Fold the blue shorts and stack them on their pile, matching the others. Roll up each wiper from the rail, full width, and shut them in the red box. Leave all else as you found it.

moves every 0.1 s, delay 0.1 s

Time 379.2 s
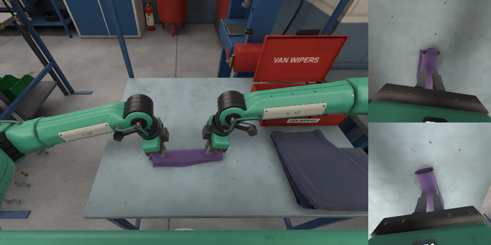C550 R524634334482598500502500400016e622558319 L483634331518598500498500600016e384593314 E500550

R499499531e491498507 L499498531
R499500531 L499500531
R499503529 L499504529
R499507524 L499507524
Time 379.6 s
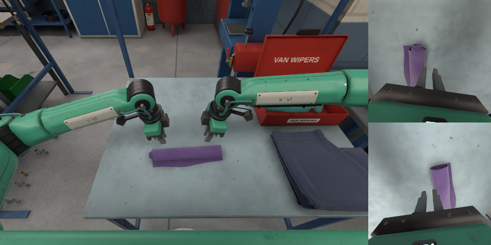C550 R523633347482598499502500400016e619558321 L483634344517598500499500600016e386592316 E500550

R499506514 L500505514
hold
L500499499
hold
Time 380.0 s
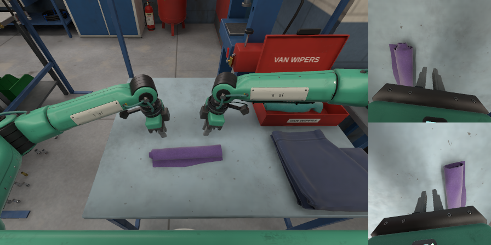C550 R523636353482598499502500400016e618559321 L483636349517598500499500600016e387592316 E500550

L500500499
hold
R500503497 L500503496
R500509491 L500509489500499500500
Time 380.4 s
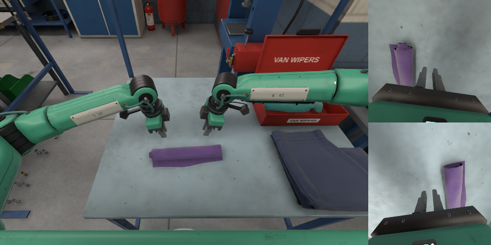C550 R523636353482598500502500400016e618559321 L483636350518598500498500600016e387592316 E500550

R500514486500499499500 L499515485500498500500
R500517485 L499517485
R500514486500499500500 L500513487
R501507488 L500507489
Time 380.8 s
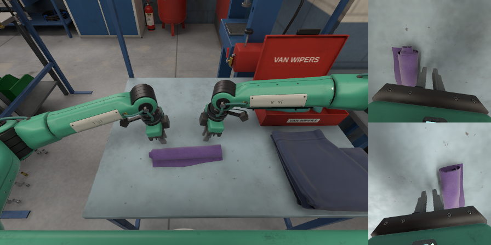C550 R523642348483599499503500400016e618563321 L483643344518598500497500600016e386596314 E500550

R501499488 L501500487
R500494484 L501494483
R500491480e504493498 L501491480
R501492479 L501492479
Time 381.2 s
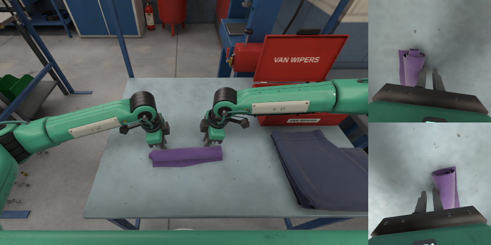C550 R523642342483598499503500400016e620562320 L483642338518598501497500600016e384596312 E500550

R501494474 L501495474
R502498466 L501498466
R502499463 L502499462
R502500466 L502500465500500501500
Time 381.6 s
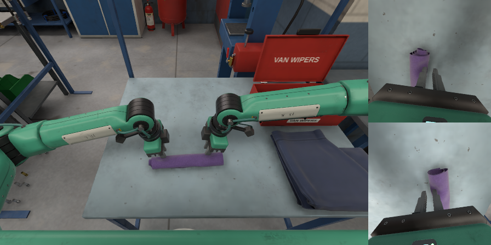C550 R524640330482598499503500400016e622561318 L483641326518598501497500600016e383598311 E500550

R501500473 L501500472
R501500479 L501500478
R500493486e500496500 L500494486
R500482495e501487500 L500483494
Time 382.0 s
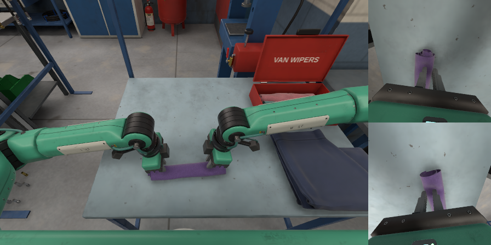C550 R524640320483598499503500400016e623562318 L484640316517599501497500600016e383599310 E500550

R499478505 L500479505
R499483515 L500483516
R499494522 L499493524
R499503524 L499503525
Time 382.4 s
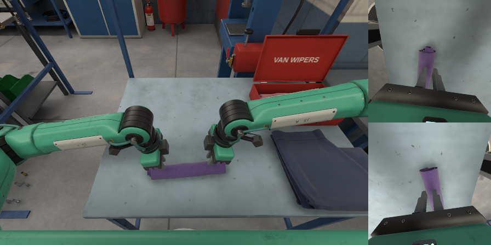C550 R524633324482598499503500400016e623558318 L484633320517599501497500600016e384595313 E500550

R499507518 L499506519
R500504508501500500500 L499503508
L500500501
hold
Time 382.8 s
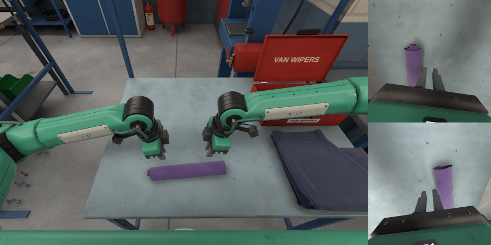C550 R524635330483598499503500400016e623559318 L483635326517599500497500600016e384595312 E500550

hold
hold
R500498495500500500540 L501498495500499499540
R500496491500499500540 L502496490500499499540
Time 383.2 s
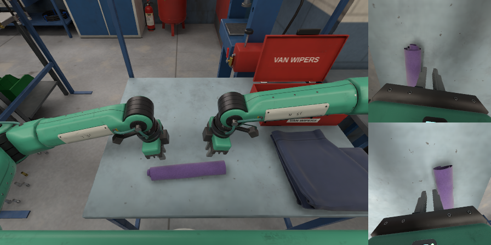C550 R524635330483598500503500400016e623559318 L483635326517599501497500600016e384596312 E500550

R501495486500498501540 L502495485500499499540
R502496484500498501531 L503496483500498499531
R502497484500498501500 L503497483500498498500
R501498485500498502500e503498497 L502498485500498498500
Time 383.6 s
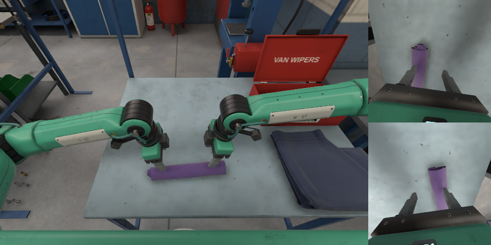C550 R524633324482598499506500400070e625558317 L484634320519598501494500600070e383597312 E500550

R500498487499498502500e504499497 L501498487500498499500
R500500489499498501500e502500499 L501500489500498499500
R500506491e501505499 L501506490e498503497
R500511493 L500512493
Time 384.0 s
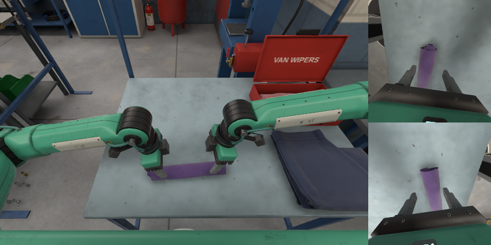C550 R524633319480598498509500400070e626558316 L485633315521598502491500600070e383598311 E500550

R500513495 L500514496
R500515497 L500515498
R500515499 L500514499
R500514500 L500514499
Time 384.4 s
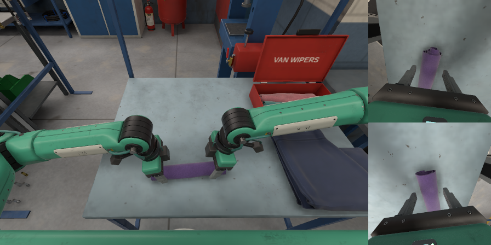C550 R524639318480598498509499400070e625563316 L485640314521598501492500600070e382601309 E500550

R500511500 L500512499
R500508499 L500508499
R500504499 L500504499
hold
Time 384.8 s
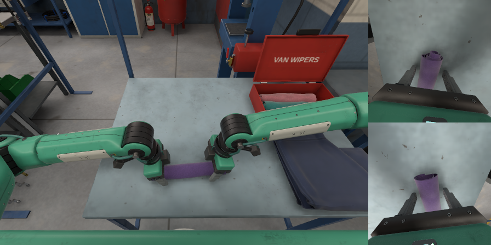C550 R524644318480598498509499400070e625565316 L485645314521598501492500600070e382603307 E500550

hold
hold
R500499499501500500497 L500499499501500500497
hold
R500499499500500500500 L500499499500500500497
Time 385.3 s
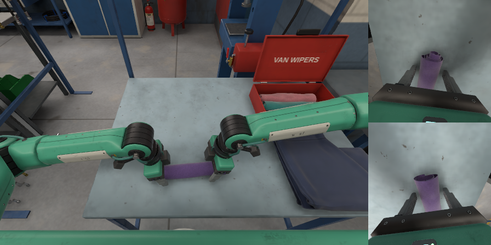C550 R524644318480598498509500400067e625565316 L485645314521598502492500600067e382603307 E500550

R500500499500500500497
L500499500500500500497
R500499499500500500497
L500499499500500500497
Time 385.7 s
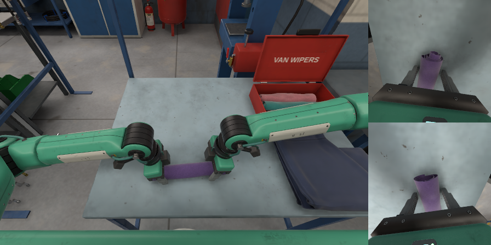C550 R524644318480598498509500400061e625566316 L485645314521598502492500600061e382603307 E500550

R500499499500500500497
L500500499500500500497
R500500499500500500497
L500499499500500500497
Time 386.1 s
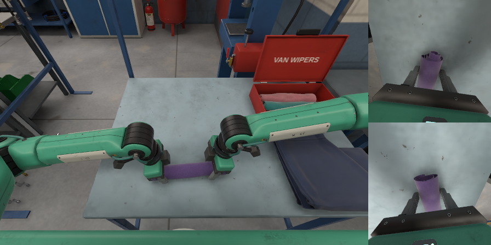C550 R524644318480598498509500400055e625566316 L485645314521598502492500600055e382603307 E500550

R500499499500500500497
L500499499500500500497
R500499499500500500497
L500500499500500500497
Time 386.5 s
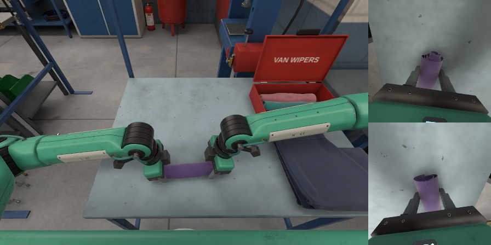C550 R524644318480598498509500400049e625565316 L485645314521598502492500600049e382603307 E500550

R500499499500500500497
L500499499500500500497
R499500499500500500497
L500499499501500500497
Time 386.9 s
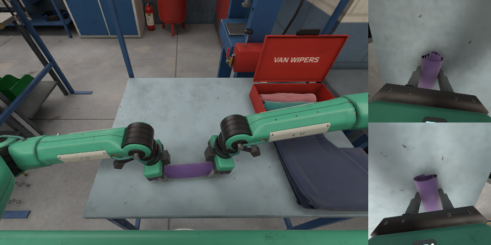C550 R524644318480598498509500400043e625566316 L485645314521598501492500600043e382603307 E500550

R500499499500500500497
L500500499500500500497
R500499499501500500497
L500499499500500500497
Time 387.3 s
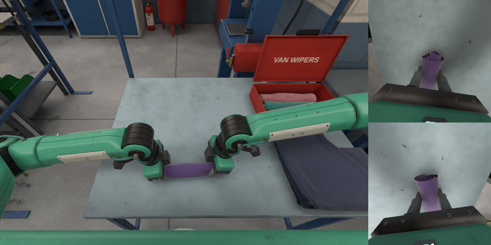C550 R524644318480598498509500400037e625566316 L485645314521598502492500600037e382603307 E500550

R500500499500500500497
L500499499500500500497
R500499499500500500497
L500500500500500500497
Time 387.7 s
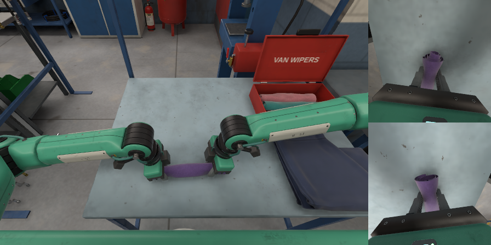C550 R524644318480598498509500400032e625566316 L485645314521598502492500600032e382603307 E500550

R500499499500500500497
L500499499500500500497
R500500499500500500497
L500499499500500500497
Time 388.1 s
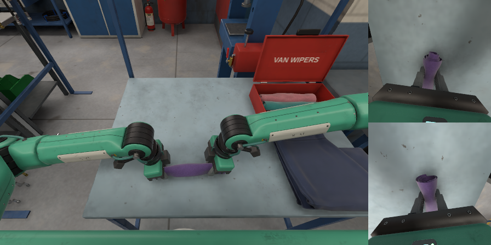C550 R524644318479598498509500400026e625566316 L485645314521598502492500600026e382603307 E500550

R500500499500500500497
L500500499500500500497
R500499499500500500497
L500500499500500500497
